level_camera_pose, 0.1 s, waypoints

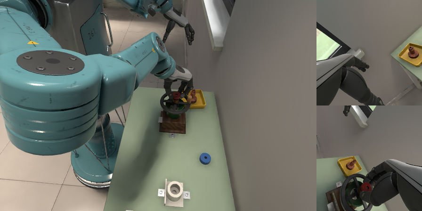R 70 430 442, -1 100 0, 92 1 39, 18, tips 16 29 124, 25 62 125, 6 64 125. L 92 402 750, 0 100 0, -100 0 7, 96, tips 15 12 123, 21 -106 124, 4 -106 125. Base. Camera 1387, 2 74 67, 100 -2 0
R518608360499600500592501539018t500500500i500500500m500500500 L523601438500600500400500507096t500500500i500500500m500500500 B500500500

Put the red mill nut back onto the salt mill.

R518608360500600501600501492004t501517494i498491497m499492497
